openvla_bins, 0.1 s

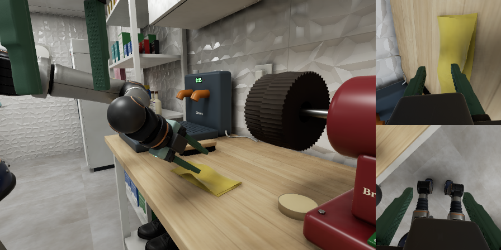R -118 -45 216, 4 98 19, -28 19 -94, 80. L 28 88 532, 61 47 64, -42 88 -24, 40. Camera 1100, -4 -98 -19

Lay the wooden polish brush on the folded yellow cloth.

128 128 128 128 128 128 255 128 120 126 118 126 138 186
